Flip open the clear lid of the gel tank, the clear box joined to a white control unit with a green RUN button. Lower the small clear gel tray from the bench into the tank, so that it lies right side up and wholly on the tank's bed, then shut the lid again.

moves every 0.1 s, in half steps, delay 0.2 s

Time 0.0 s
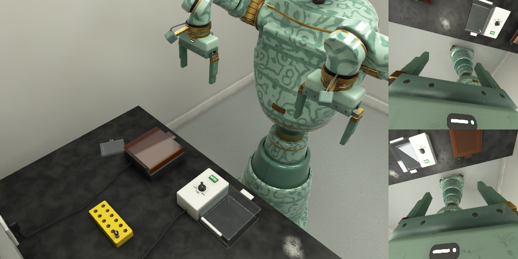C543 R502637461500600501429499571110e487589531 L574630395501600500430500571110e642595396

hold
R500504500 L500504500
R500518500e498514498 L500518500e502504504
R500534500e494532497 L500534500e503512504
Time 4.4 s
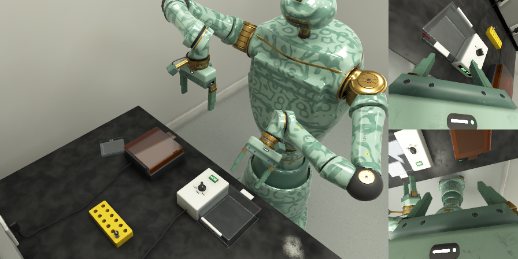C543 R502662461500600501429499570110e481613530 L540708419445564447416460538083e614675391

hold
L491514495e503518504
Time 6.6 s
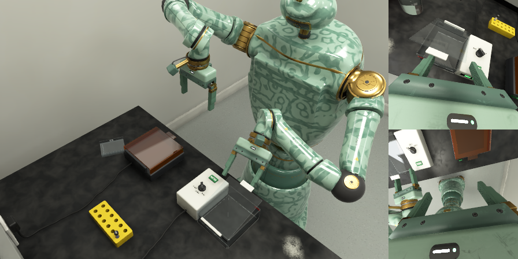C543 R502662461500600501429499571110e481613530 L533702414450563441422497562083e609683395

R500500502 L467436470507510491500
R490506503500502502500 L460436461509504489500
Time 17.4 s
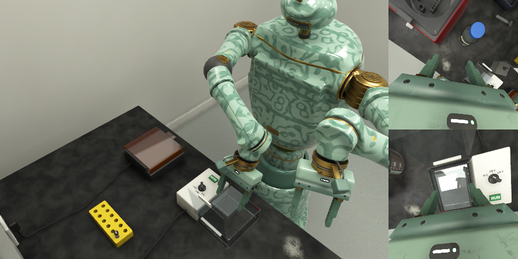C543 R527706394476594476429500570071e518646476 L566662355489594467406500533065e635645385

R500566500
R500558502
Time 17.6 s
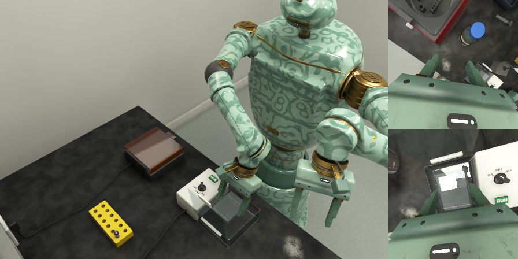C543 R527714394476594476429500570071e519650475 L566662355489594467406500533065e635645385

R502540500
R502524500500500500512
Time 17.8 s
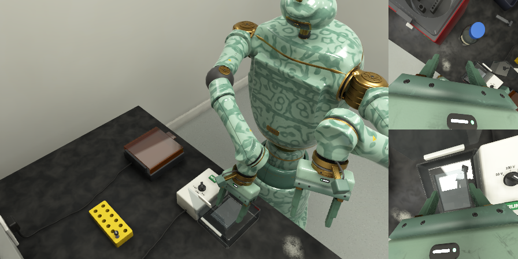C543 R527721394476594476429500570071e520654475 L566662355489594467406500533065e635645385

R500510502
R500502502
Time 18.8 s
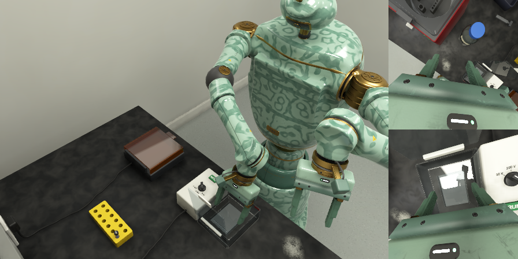C543 R527713394476594476429500570083e518646476 L566662355489594467406500533065e634645385

R449452576 L476500511500504500500
R441470588 L453502521500510500500
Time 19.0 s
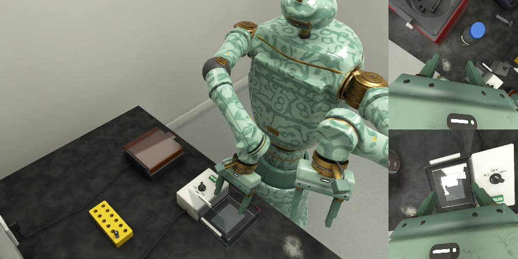C543 R524704398476594476429500570083e510640481 L566662355488594468406500533065e634645385

R438478593 L428504530500516500500
R438478593 L409504537500522500500
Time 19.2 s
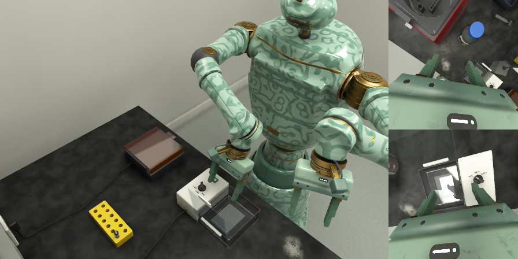C543 R518699407476594475429500570083e500636488 L563662356488594468407500536065e631645385

R441478592 L402506543500524500500e414512512
R443480588 L402506543500522500500
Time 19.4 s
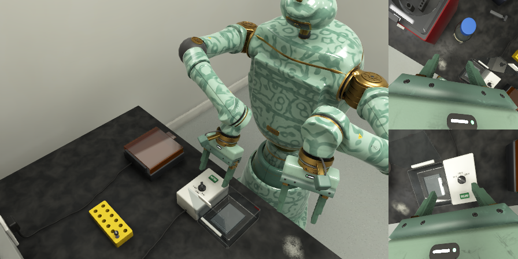C543 R512697417476594475429500570083e491632497 L554663360486594469409500542065e623645386

R453484573 L400506542500522500500
R465488554 L400506542500522500500
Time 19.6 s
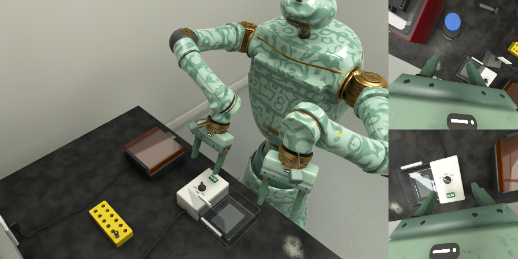C543 R505694427476594475429500570083e485630507 L543664364483594471413500550065e613646387

R483494528 L402506541498522502500
L407506539498522502500
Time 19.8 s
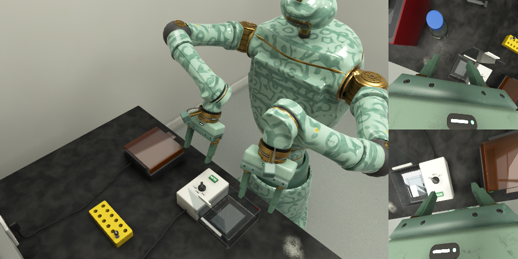C543 R500692434476594475429501570083e481629513 L532664369481594472418500557065e603646391

R500500502 L424506533500520502500
R500500502 L445504524500514502500
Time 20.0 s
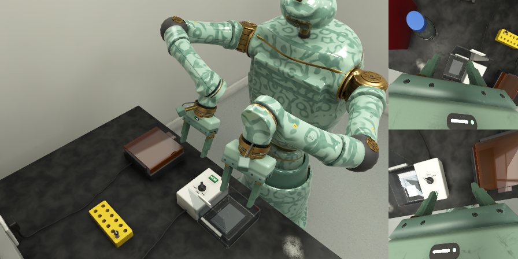C543 R499692436476594476429500570083e481629514 L521665373479594474423500564065e594647395

L470500513
hold
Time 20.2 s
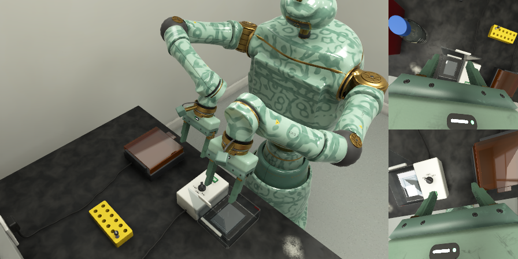C543 R499692436476594476429500570083e481629514 L513666376477594476428500569065e589647399

hold
L502498500
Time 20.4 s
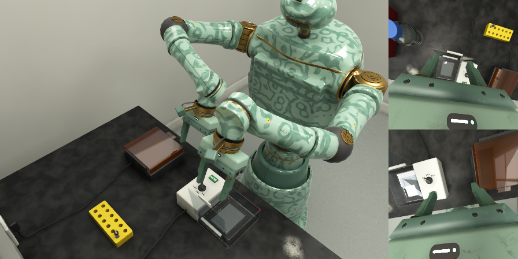C543 R499692436476594476429500570083e481629514 L510666377476594476428500570065e587646399

L500502500
L493518495500502500500
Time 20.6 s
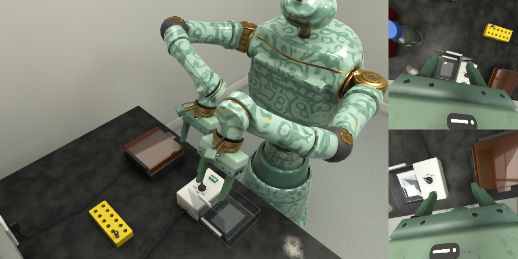C543 R499692436476594476429500570083e481629514 L511666377476594476428500570065e588646399

L487534490
L487542488
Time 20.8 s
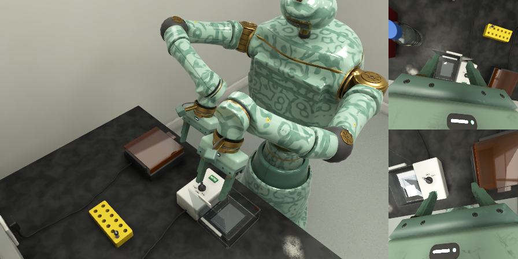C543 R499692436476594476429500570083e481629514 L510667377476594476429500570065e587647399

L489538491
L495522495
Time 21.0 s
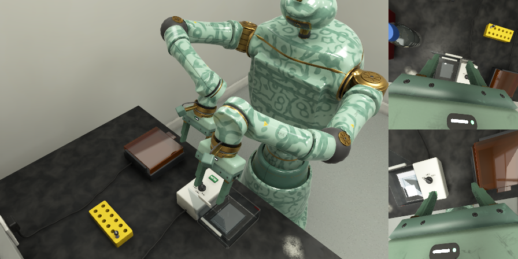C543 R499692436476594476429500570083e481629514 L508671376476594476429500570065e586650400

hold
hold
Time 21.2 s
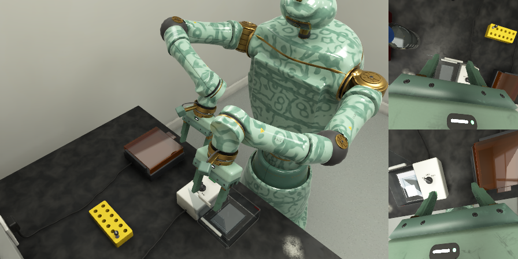C543 R499692436476594476429500570083e481629514 L507675375476594476429500570065e586651400

L502498500498500500460
L500498500500500500460
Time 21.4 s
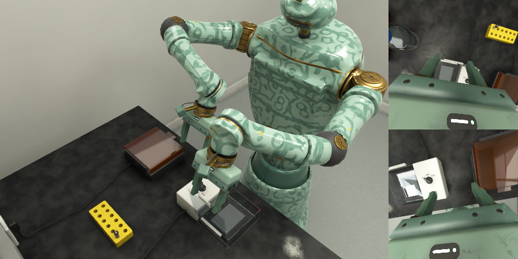C543 R499692436476594476429500570083e481629514 L507675375476594476429500570065e586651400

L500498502500500500460
L502498502500500500490
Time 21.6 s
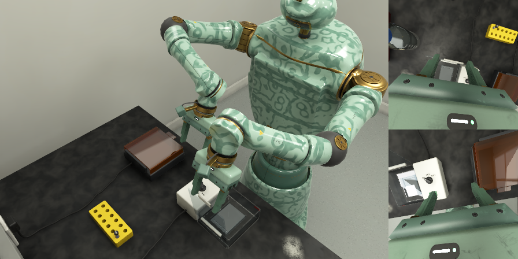C543 R499692436476594476429500570083e481629514 L507675374476594475429500570044e586651400

L503498504500500500490
L516494516500500500490e511512491
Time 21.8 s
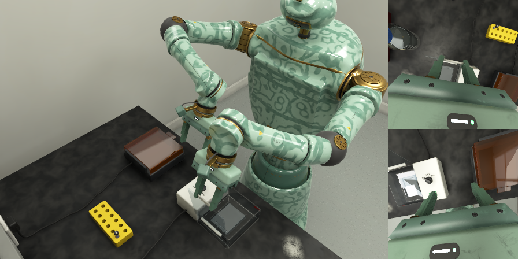C543 R499692436476594476429500570083e481629514 L507675374476594476429500570044e586651400

L532492532
L547494548
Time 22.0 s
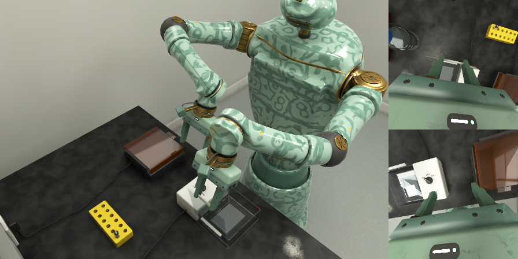C543 R499692436476594476429500570083e481629514 L508675375476594475429500570044e587653399

L559500561
L563510566
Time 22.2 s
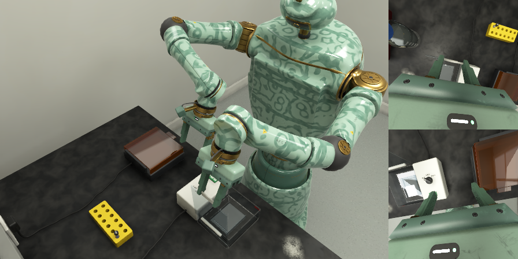C543 R499692436476594476429500570083e481629514 L512675379475593474429500570044e592655396

L563520564
L559532561
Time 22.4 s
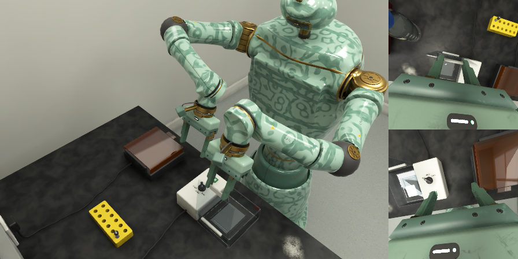C543 R499692436476594476429500570083e481629514 L518675386475593474429500570044e598655393

L557544559502500496500
L552554555e538526488
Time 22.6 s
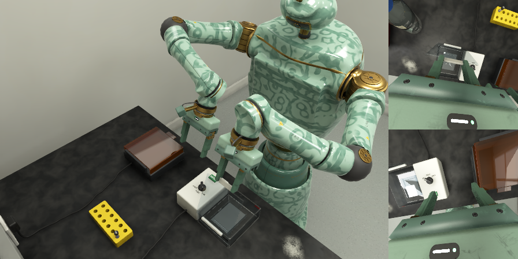C543 R499692436476594476429500570083e481629514 L525678392475593474429500570044e604656390

L547562548e531536494
L539574543
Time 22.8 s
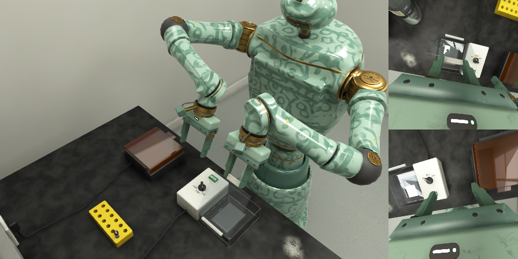C543 R499692436476594476429500570083e481629514 L531683398475593474429500570044e609659389

L532580534
L527586527
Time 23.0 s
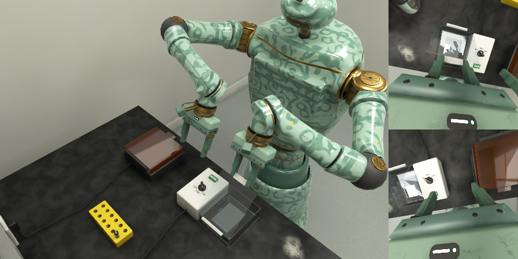C543 R499692436476594476429500570083e481629514 L536689404475593475429500570044e612663388

L522588521
L513570512e513552512
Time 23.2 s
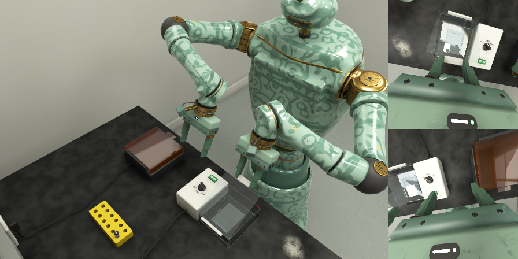C543 R499692436476594476429500570083e481629514 L540698408475593475429500571044e615669389

L507552505
L504540502500498498500
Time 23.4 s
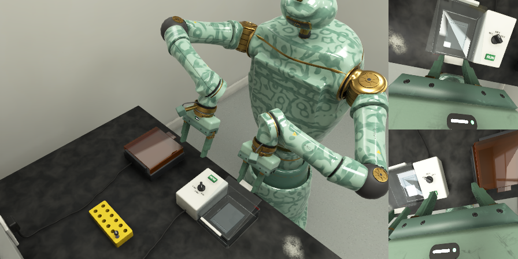C543 R499692436476594476429500570083e481629514 L542707410475594476429500571044e617675390

L502532500
L502530500
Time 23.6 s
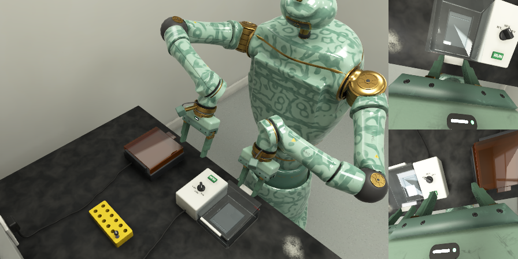C543 R499692436476594476429500570083e481629514 L542712410475594476429500571044e618678391

L502528500
L502522500
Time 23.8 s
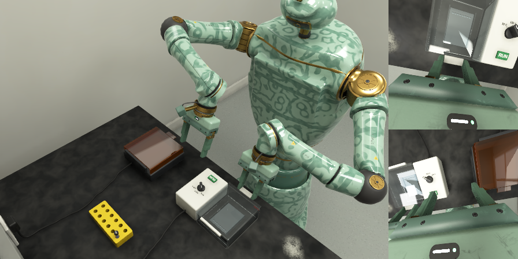C543 R499692436476594476429500570083e481629514 L542714410474593475429500571044e619680392

L502516498
hold
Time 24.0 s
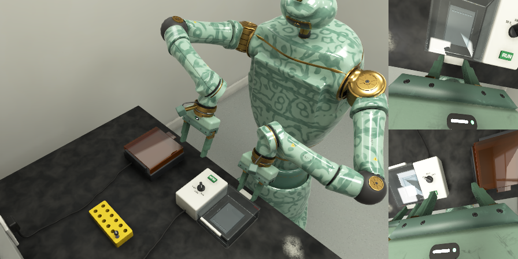C543 R499692436476594476429500570083e481629514 L542716410474593475429499571044e619680392

hold
L502512498502498496522
L502506498
